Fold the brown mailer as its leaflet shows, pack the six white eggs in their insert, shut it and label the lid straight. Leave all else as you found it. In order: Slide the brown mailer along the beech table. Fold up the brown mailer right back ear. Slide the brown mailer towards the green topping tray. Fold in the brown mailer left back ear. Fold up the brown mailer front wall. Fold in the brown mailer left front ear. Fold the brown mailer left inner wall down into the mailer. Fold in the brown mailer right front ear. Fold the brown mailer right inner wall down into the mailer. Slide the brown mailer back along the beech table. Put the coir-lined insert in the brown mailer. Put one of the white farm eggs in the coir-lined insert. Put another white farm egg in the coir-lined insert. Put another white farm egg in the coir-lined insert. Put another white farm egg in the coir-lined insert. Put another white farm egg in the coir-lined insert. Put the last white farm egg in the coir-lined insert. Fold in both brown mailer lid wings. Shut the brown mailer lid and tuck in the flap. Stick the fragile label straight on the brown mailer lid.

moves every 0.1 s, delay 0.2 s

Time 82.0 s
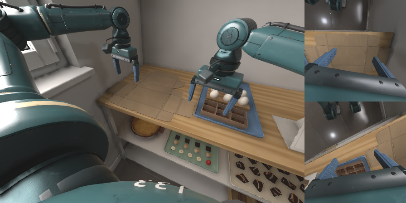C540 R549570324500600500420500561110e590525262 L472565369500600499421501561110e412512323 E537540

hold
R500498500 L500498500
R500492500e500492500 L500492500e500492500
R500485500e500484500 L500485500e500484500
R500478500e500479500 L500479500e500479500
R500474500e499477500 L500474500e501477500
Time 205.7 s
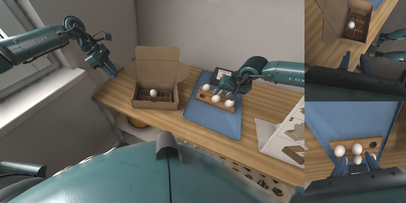C550 R592609350512594532407500536058e623532272 L459585360547588497492501400030e391541300 E506550

hold
R499500501
hold
hold
hold
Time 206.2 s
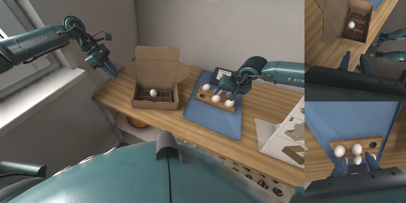C550 R592609350512594532407500536058e623532272 L459585360547588497492501400030e391541300 E506550

R499516506
R498532511
R500534511
R502525509
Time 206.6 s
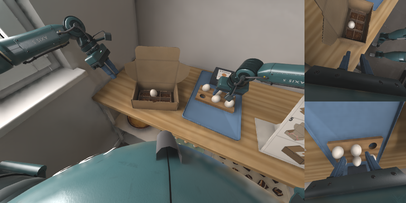C550 R591614352512594532407500536058e622533274 L459585360547588497492501400030e391541300 E506550

R502513505
hold
R500500500
R500500500500500500497
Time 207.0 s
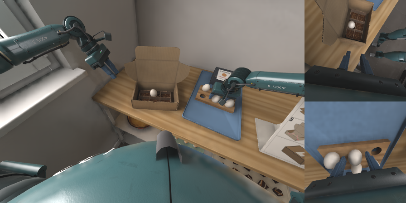C550 R592623355512594532407500536058e619538278 L459585360547588497492501400030e390541300 E506550

hold
R500500500500500500497
R500500500500500500497
R500500500500500500497
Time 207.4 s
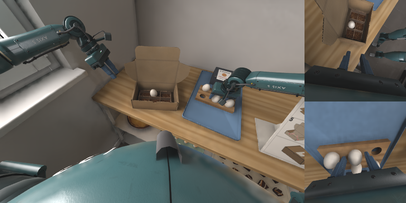C550 R592623355512594532407500536053e619538278 L459585360547588497492501400030e390541300 E506550

R500500500500500500497
R500500500500500500497
R500500500500500500497
R500500500500500500497
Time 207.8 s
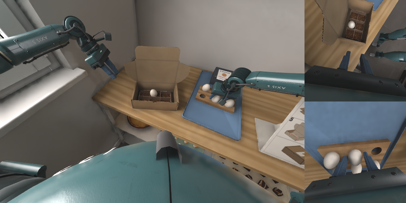C550 R592623355512594532407500536047e619538278 L459585360547588497492501400030e390541300 E506550

R500500500500500500497
R500500500500500500497
R500500500500500500497
R500500500500500500497
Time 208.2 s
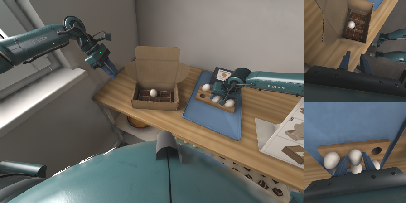C550 R592623355512594532407500536041e619538278 L459585360547588497492501400030e390541300 E506550

hold
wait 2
R499481500
R494463500500499500500
R479458501500496500500
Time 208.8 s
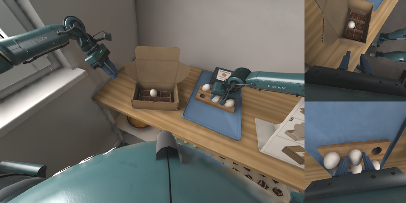C550 R592623354512594532407500536040e619538278 L459585360547588497492501400030e390541299 E506550

R461466502500494500500e489482511
R447476503500493499500
R441485502500493499500
R437492500500494500500
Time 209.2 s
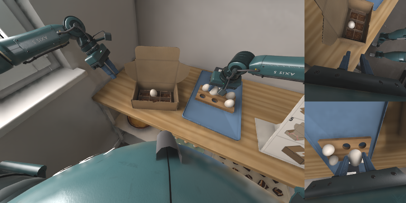C550 R580606355510594533405500530040e617531279 L459585360546588497492501400030e390541300 E506550

R435497499499494500500
R435500499499495500500
R435499499500495501500e459497527
R435499498500495501500
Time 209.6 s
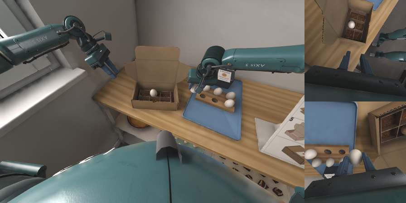C550 R552603355508594533402501521040e605528290 L459585360546588497492501400030e390541300 E506550

R436498499501495500500
R435499498500494500500
R437502499500494500500
R449515500
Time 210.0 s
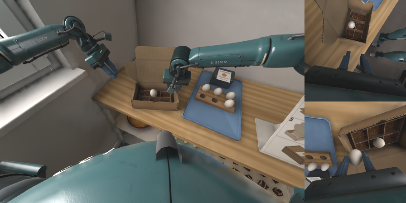C550 R524603355505594534401501513040e587528301 L459585360546589497492501400030e390541300 E506550

R464530500500498501500
R481538500
R494539501
R500532501501500500500
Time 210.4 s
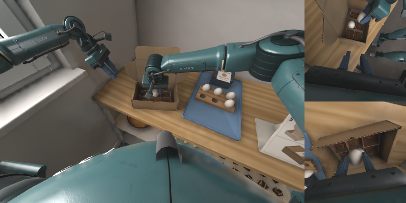C550 R504611355503594534400500508040e568533307 L459585360546588497492501400030e391541300 E506550

R501524500
R501512500
R501504500
hold
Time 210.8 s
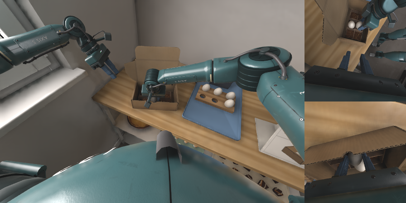C550 R503624355503594534400500508040e564542308 L459585360547588497492501400030e391541300 E506550

hold
R501501500500500500510
hold
R500501500
hold
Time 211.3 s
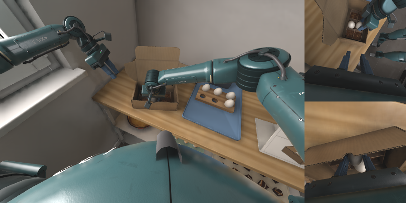C550 R503624355503594535400500508045e565542308 L459585360547588497492501400030e391541300 E506550

R501491500
R504473500500501500500
R514461499500503500508
R527462496500505500500
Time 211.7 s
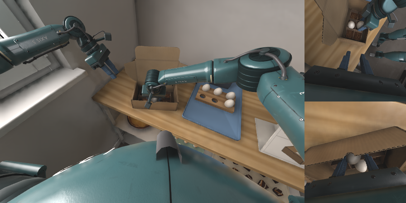C550 R504623355503594534400500508050e565541308 L459585360547588497492501400030e391541299 E506550

R542473495500506500500
R553487493499505500500e543484487
R559496492499505500500
R560499492500504500500
